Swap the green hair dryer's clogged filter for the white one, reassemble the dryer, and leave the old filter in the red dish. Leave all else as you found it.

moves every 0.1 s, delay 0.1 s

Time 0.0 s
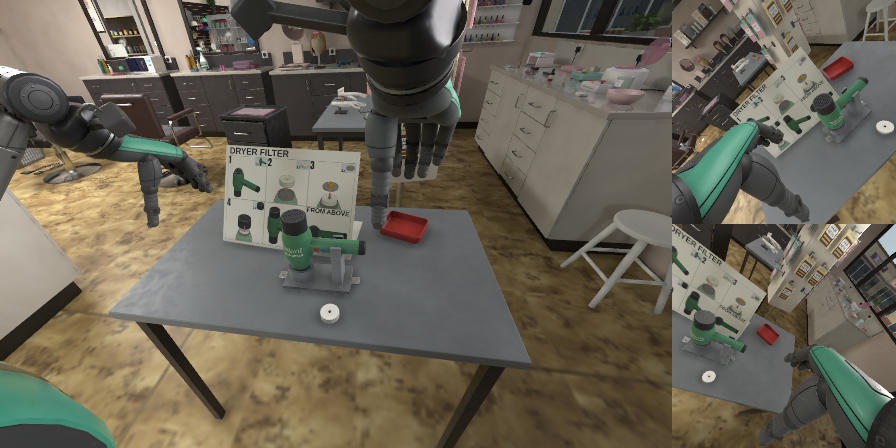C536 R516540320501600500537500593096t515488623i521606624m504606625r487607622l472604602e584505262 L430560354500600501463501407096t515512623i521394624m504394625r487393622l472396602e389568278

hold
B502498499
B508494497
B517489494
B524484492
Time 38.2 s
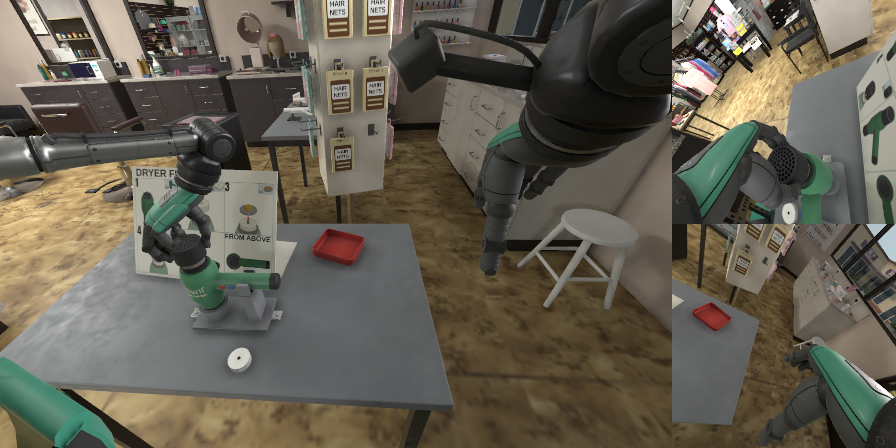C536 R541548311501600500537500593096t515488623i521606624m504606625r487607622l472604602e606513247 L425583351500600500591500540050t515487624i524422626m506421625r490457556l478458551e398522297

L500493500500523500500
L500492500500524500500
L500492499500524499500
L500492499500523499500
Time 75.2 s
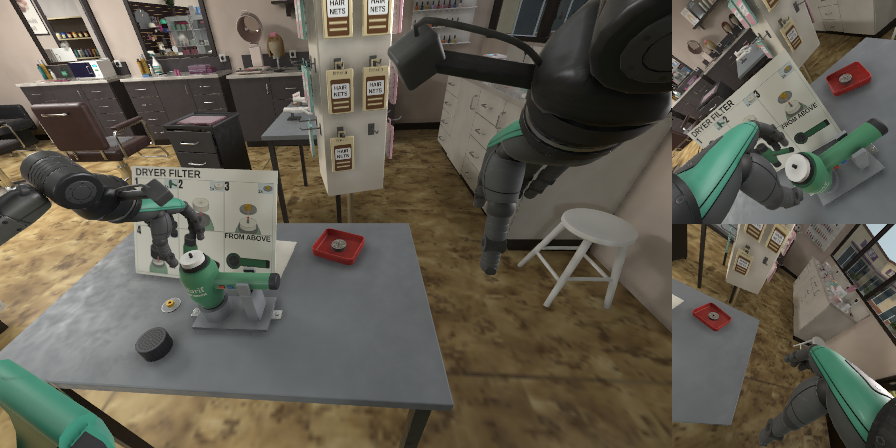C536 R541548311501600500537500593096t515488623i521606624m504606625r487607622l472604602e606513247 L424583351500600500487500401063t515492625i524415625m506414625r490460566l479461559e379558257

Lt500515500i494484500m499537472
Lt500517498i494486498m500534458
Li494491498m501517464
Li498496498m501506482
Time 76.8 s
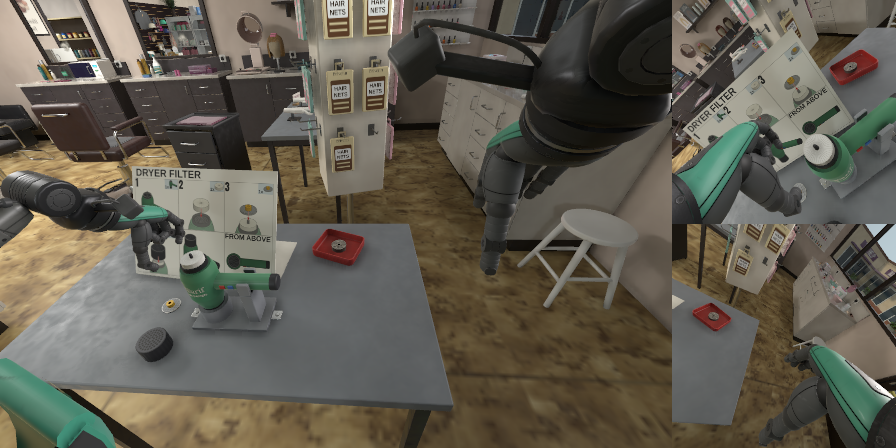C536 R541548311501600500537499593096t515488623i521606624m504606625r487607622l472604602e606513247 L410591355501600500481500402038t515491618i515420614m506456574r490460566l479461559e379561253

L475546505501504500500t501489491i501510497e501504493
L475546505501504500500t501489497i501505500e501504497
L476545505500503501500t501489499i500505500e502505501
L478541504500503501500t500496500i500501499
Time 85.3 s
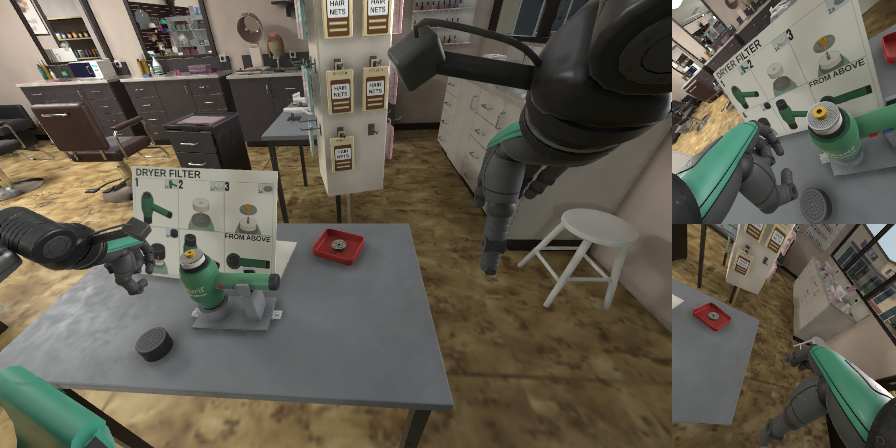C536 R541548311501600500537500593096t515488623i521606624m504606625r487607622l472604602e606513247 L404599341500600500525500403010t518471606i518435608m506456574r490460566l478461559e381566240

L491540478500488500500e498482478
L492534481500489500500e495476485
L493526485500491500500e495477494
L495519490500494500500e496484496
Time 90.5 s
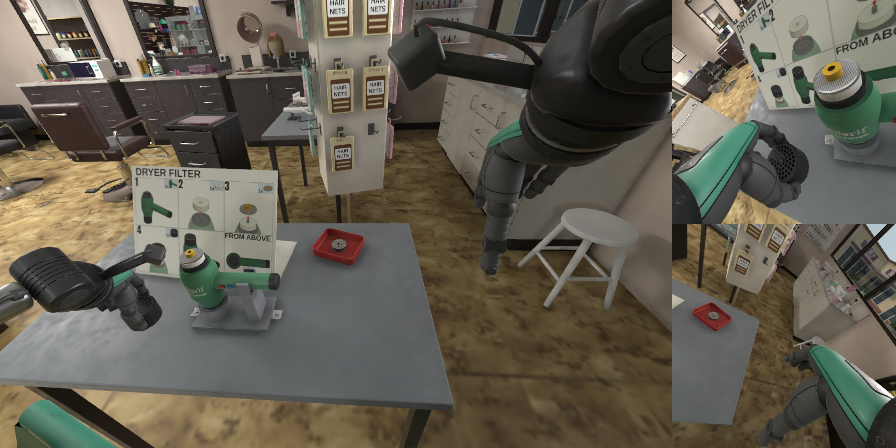C536 R541547311501600500537500593096t515488623i521606624m504606625r487607622l472604602e606513247 L402602334500600500556500417050t515485624i524420625m506420625r490459558l479460552e377552237

L511449509499491500500e496498530
L514451512500490500500e497492539
L520455516500489500500r499498499l500499499e499488548
L527463522499490500500e504483558
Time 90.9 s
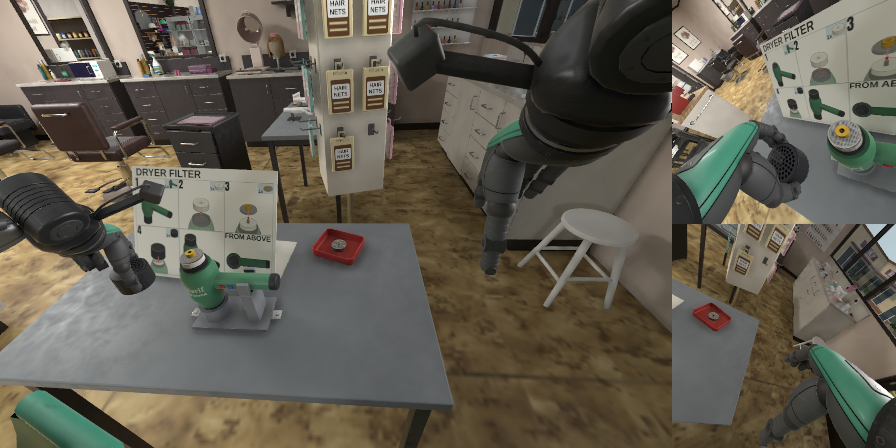C536 R541548311501600500537499593096t515488623i521606624m504606625r487607622l472604602e606513247 L407583337500600500565500424050t515485624i524420625m506420625r490458556l478459551e376551247

L531472526500491500500
L531484525500493500500
L527492521500494500500
L520498515500496500500
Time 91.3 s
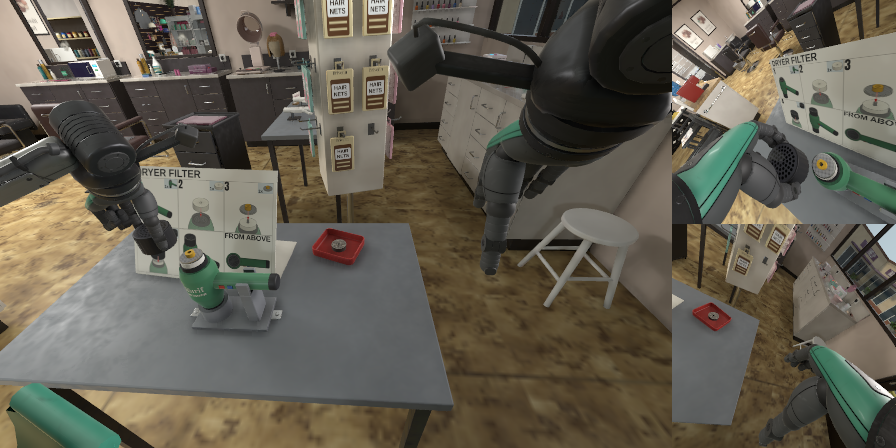C536 R541548311501600500538500593096t515488623i521606624m504606625r487607622l472604602e606513247 L419571346500600500575500434050t515485624i524420625m506420625r490457556l478458551e379542270

L512500509500498500500
L506500504
hold
hold
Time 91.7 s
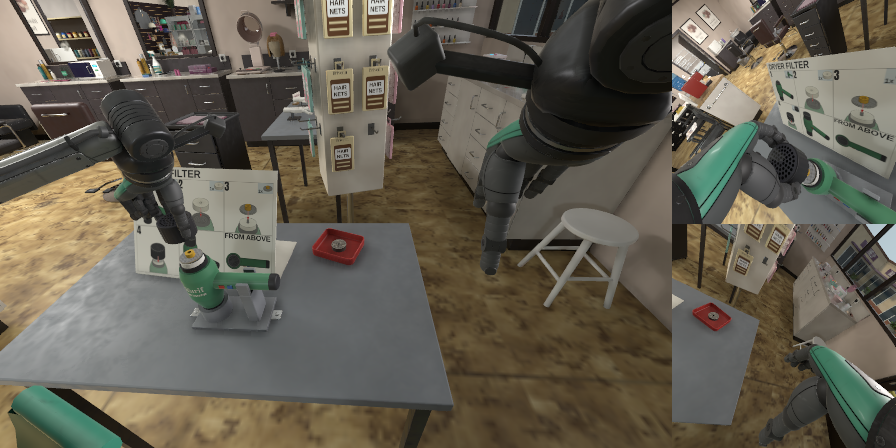C536 R541548311501600500537500593096t515488623i521606624m504606625r487607622l472604602e606513247 L425570351500600500578500437050t515485624i524420625m506420625r490457556l478458551e383539279

hold
hold
L499509500
L499519499
L499525499
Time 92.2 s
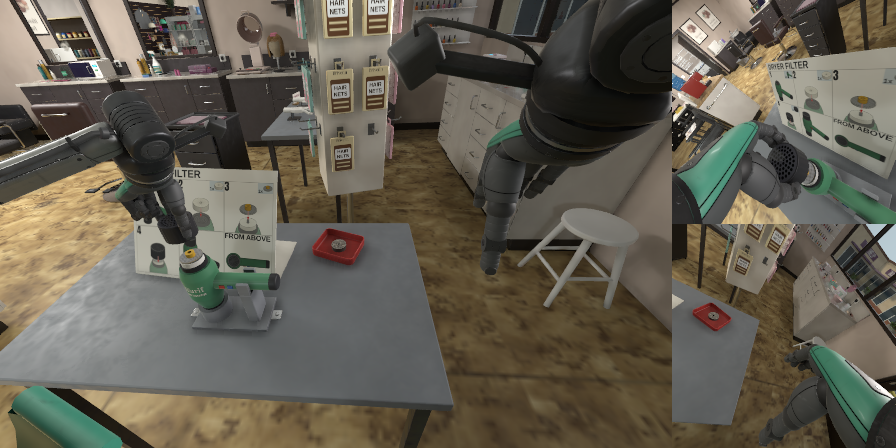C536 R541548311501600500537500593096t515488623i521606624m504606625r487607622l472604602e606513247 L425573351500600500578500437050t515485624i524420625m506420625r490457556l478458551e382539278

L499526499
L499525499
L500522499
L500516499
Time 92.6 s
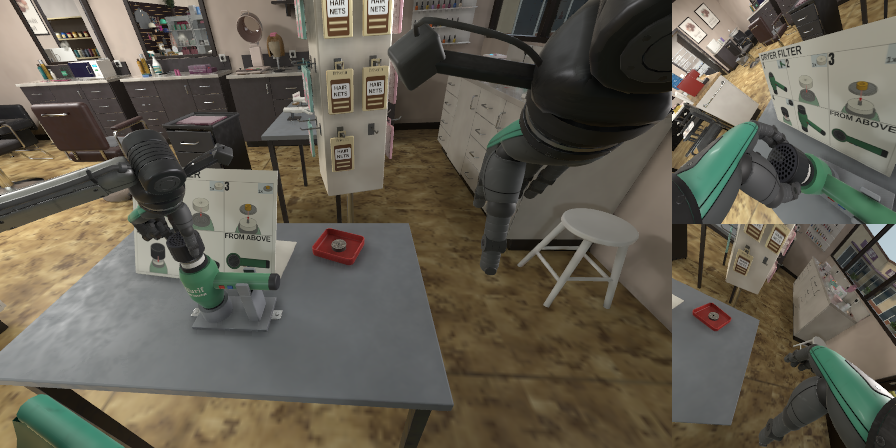C536 R541548311501600500537500593096t515488623i521606624m504606625r487607622l472604602e606513247 L425584351500600500578500437050t515485624i524420625m506420625r490457556l478458551e382540277

L500511499
L500506499
hold
hold
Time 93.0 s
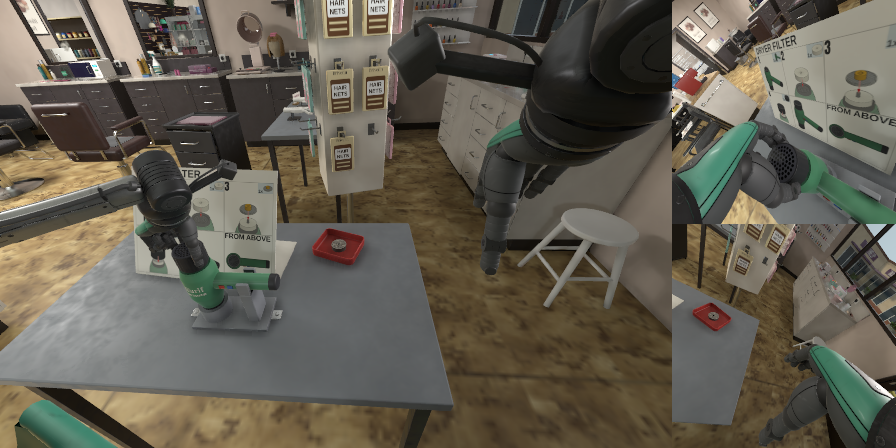C536 R541548311501600500537499593096t515488623i521606624m504606625r487607622l472604602e606513247 L425588351500600500578500437050t515485624i525420625m506420625r490457556l478458551e381541276

hold
L500501500500513500500
L500501500500529500500
L499502500500541500500e490513462
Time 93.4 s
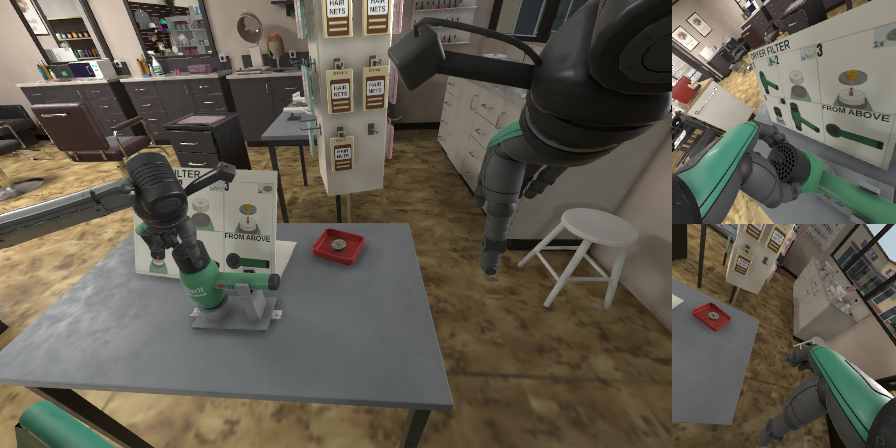C536 R541548311501600500537500593096t515488623i521606624m504606625r487607622l472604602e606513247 L425588351500600500569500427050t515485624i525420625m506420625r490457556l478458551e381541274

L499502500500549499500
L500501500500553499500
L499501500500553499500e496509470
L499501500500551499500
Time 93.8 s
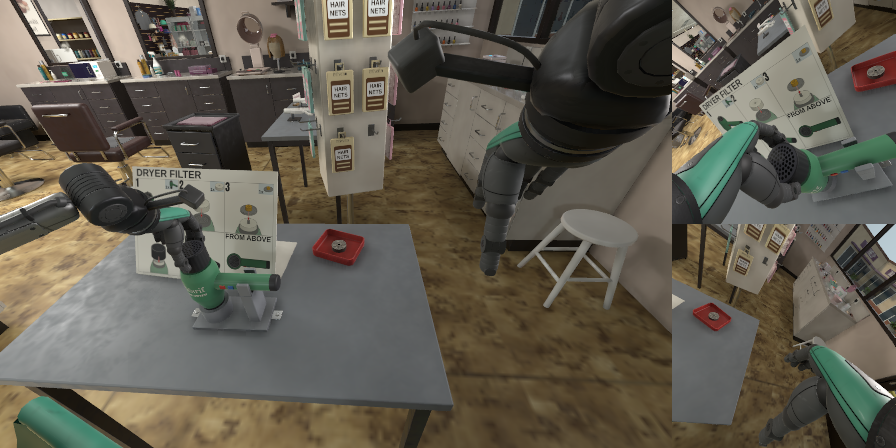C536 R541548311501600500537499593096t515488623i521606624m504606625r487607622l472604602e606513247 L425588351500600499504499400050t515485624i524420625m506420625r490457556l478458551e377546259

L499501500501550499500e500505494
L499501500501551499500
L499501500500552499500e503502519
L500501501500553499500
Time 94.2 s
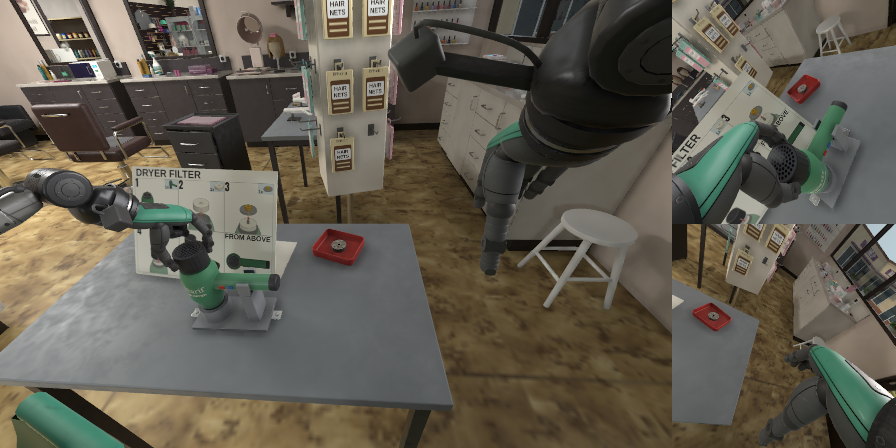C536 R541548311501600500537499593096t515488623i521606624m504606625r487607622l472604602e606513247 L425588351499600500428499431050t515485624i524420625m506420625r490457556l478458551e377548259

L500501501500553499500
L500501500500553500500
L500501500500553500500
L500501500499553499500
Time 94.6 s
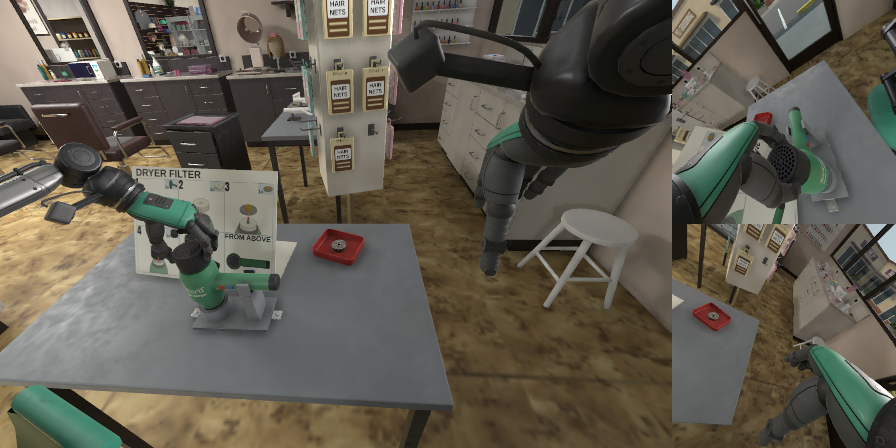C536 R541548311501600500538499593096t515488623i521606624m504606625r487607622l472604602e606513247 L425588351499600500400499492050t515485624i524420625m506420625r490457556l478458551e379544270

L500501500499554499500
L500501499500554500500
L501501499500553500500e525487537
L500501499499553500500
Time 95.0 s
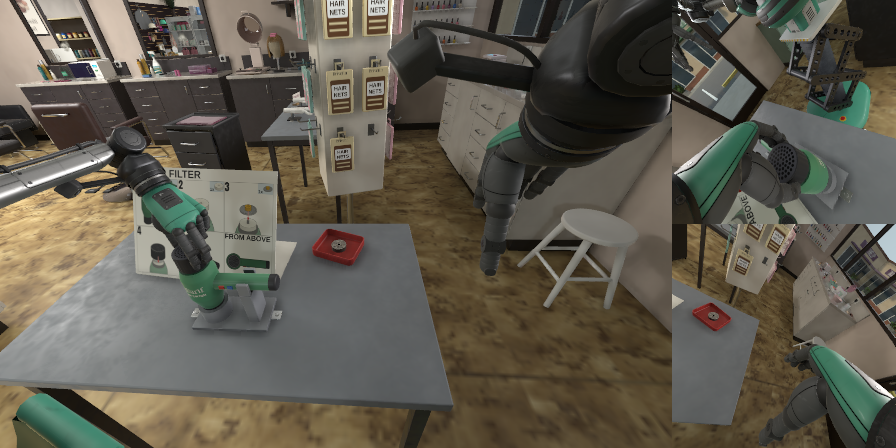C536 R541548311501600500538499593096t515488623i521606624m504606625r487607622l472604602e606513247 L425588351500600501424499565050t515485624i524420625m506420625r490457556l478458551e388537288

L500501500499553500500t503470493i497516497m500515497
L500501500499546500500e518492518
L500501499499538500500e513488513
L499501499499523500500
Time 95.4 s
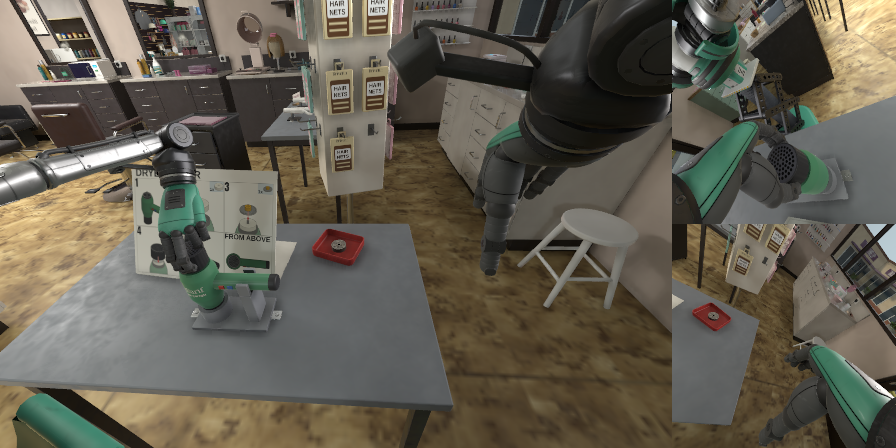C536 R541548311501600500538500593096t515488623i521606624m504606625r487607622l472604602e606513247 L425589351500600501484499599050t516486624i523420625m506421625r490457556l478458551e397533299

L499501500499509500500
L499501500
hold
Lt501476495i499512498m501511497
L499501500500499500500t500491499i500505500m500504499
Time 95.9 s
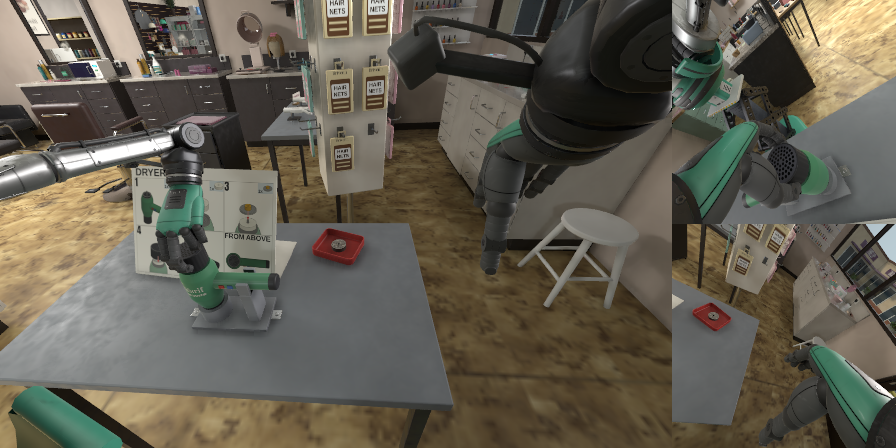C536 R541548311501600500537500593096t515488623i521606624m504606625r487607622l472604602e606513247 L425588351500600500498500600050t516486624i523420625m506421625r490457556l478458551e399531301

L500501500500498500500t500501500i500499500m500499500
L500501500500498500500m500499500
L499500500499497500500t501501500i499498500m500498500
L499500500499496500500t501501500i500498500m500498500
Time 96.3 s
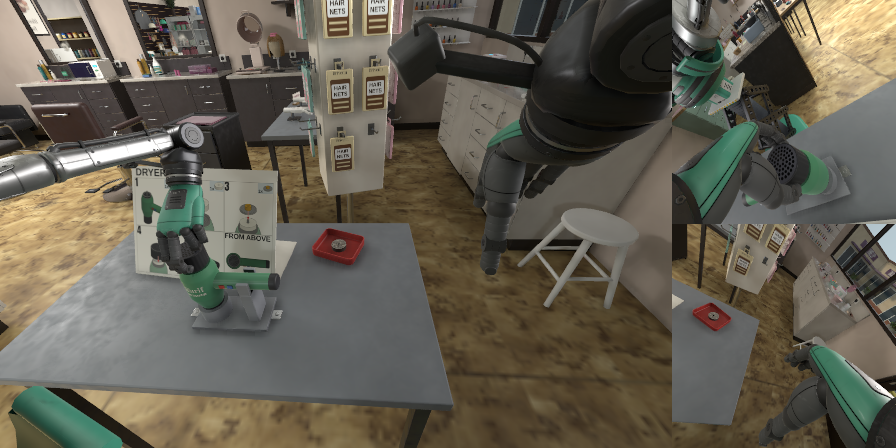C536 R541548311501600500537499593096t515488623i521606624m504606625r487607622l472604602e606513247 L425588351500600500496500600054t515488624i524419625m506419625r490457556l478458551e399531301

L500500500500495500500t501505500i500495500m500495500r500501501l500500501
L500499499500485500500t500507500i500494500m500494500r500502504l500502503
L500499499500472500500t499504500i500496500m500496500l501502505
L500500500500460500500i500499500r500501506l501501503e485504485
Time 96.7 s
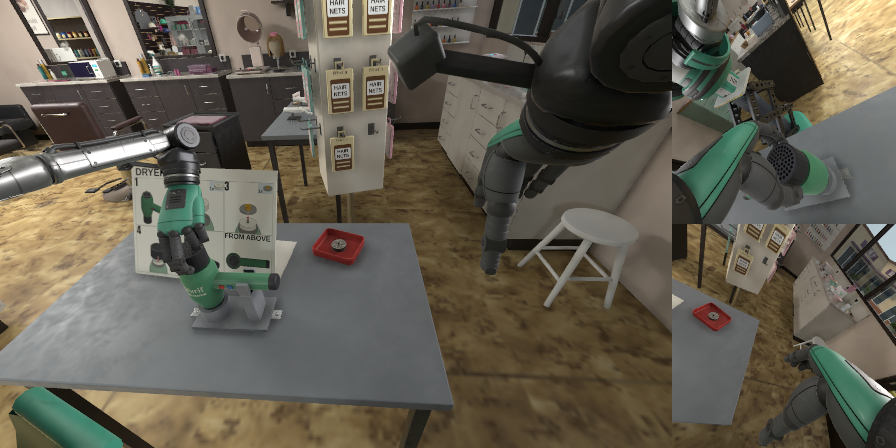C536 R541548311501600500537500593096t515488623i521606624m504606625r487607622l472604602e606513247 L425588351500600500484500599063t516492624i523414625m506414625r490458557l478458552e398531300

L499500500501452500500l501502503
L499499500501448500500r500500502l501502503
L500499500500448500500r500500502l500501504
L500499500500448500500m501500500r500500502
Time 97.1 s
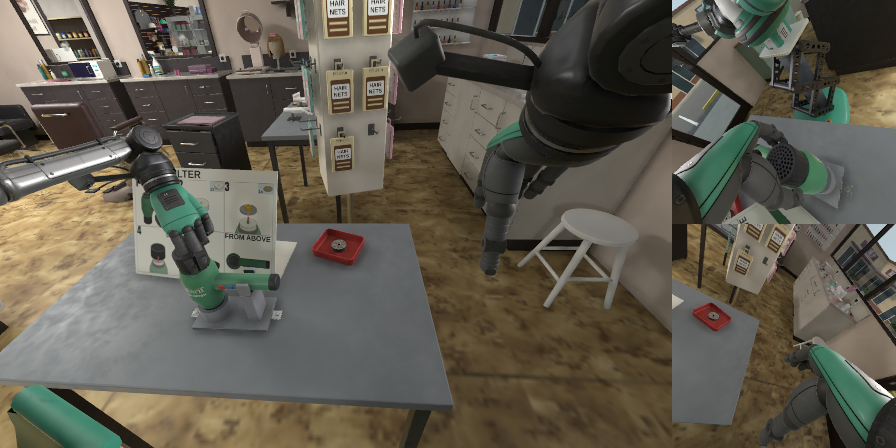C536 R541548311501600500537500593096t515488623i521606624m504606625r487607622l472604602e606513247 L425589351499600500426499567066t515494624i523413625m506413625r490459563l479461557e390535291

L500499499501448500500r500500502
L500499499501447500500r500500502l501500501e481525454
L500499500501447500500t500499500
L501499500501448500500r500501501
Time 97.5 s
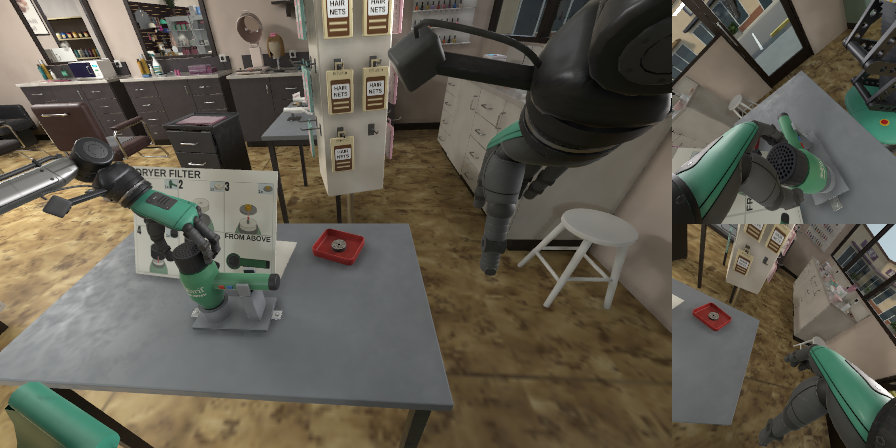C536 R541548311501600500537500593096t515488623i521606624m504606625r487607622l472604602e606513247 L425589351499600499400499495066t515494624i523413625m507413625r490459565l478461559e380543273

L500499499500448500500
L501499499501448500500e496510469
L501500500501448500500
L501499500500448500500e499503488
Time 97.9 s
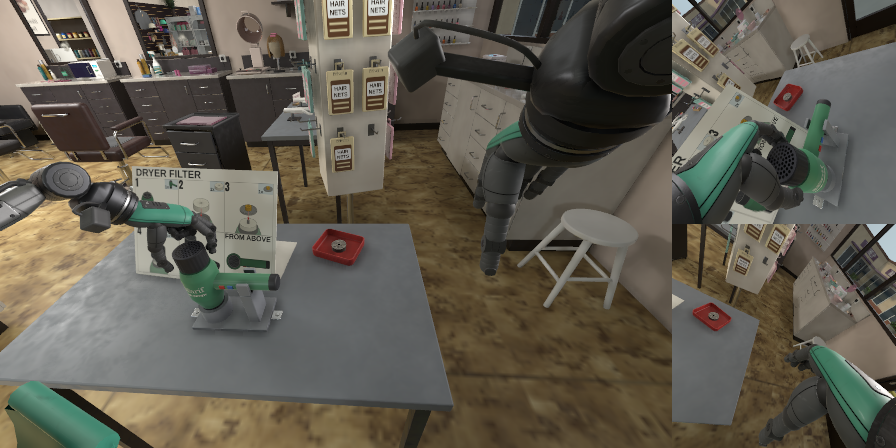C536 R541548311501600500538500593096t515488623i521606624m504606625r487607622l472604602e606513247 L425589351499600500440499420065t515493624i523413625m507413625r490460566l479461560e377550256

L501499499500448501500
L501500500500448501500
L501501501500447501500
L500500500500447501500
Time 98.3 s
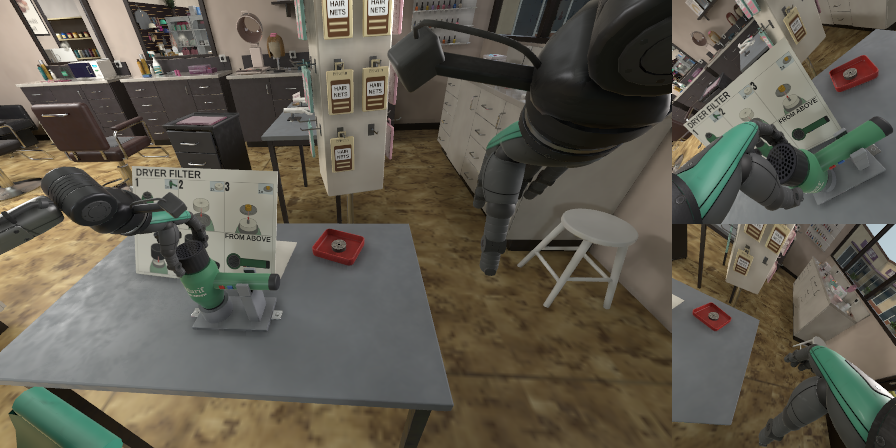C536 R541548311501600500537500593096t515488623i521606624m504606625r487607622l472604602e606513247 L425589351500600500503500400065t515493624i523413625m507413625r490460566l479461560e377549257

L500500500499447501500
L500500500499447501500
L500500500499447502500
L500500500498447502500
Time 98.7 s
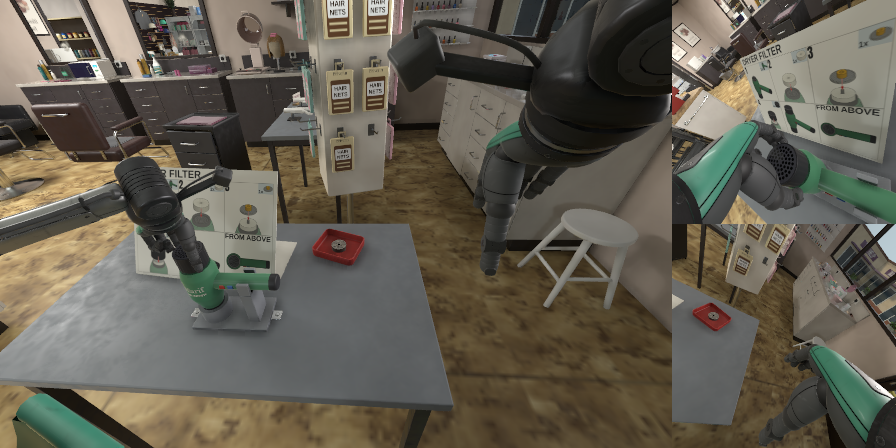C536 R541548311501600500538499593096t515488623i521606624m504606625r487607622l472604602e606513247 L425589351501600501573499431065t515493624i523413625m507413625r490460566l479461560e381542274

L500500500498448501500e525483544
Re500499499 L501500499499454501500e524481534
Re500499499 L500498499499460501500e521477525
L499498499499464501500e520477519
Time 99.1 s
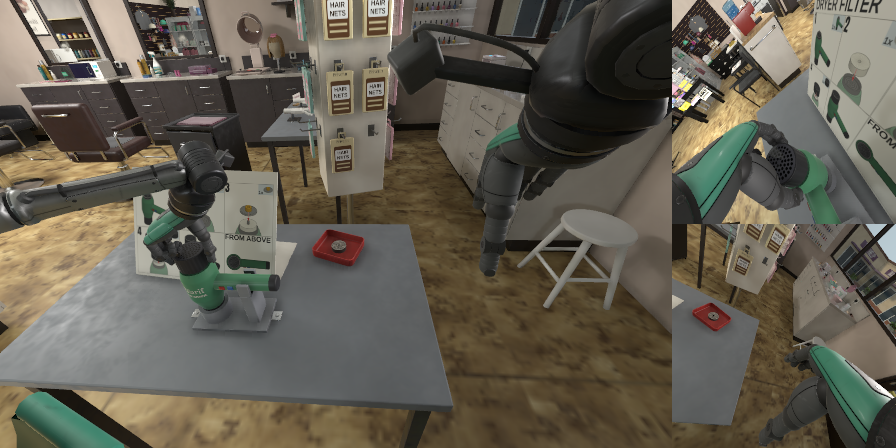C536 R541548311501600500538499593096t515488623i521606624m504606625r487607622l472604602e606513247 L425589351501600501600499498065t515493624i523413625m507413625r490460566l479461560e390535291

L499498500499465501500e518480516
L500499500500467501500
L500499500500479500500e509492507
L500499500500492500500
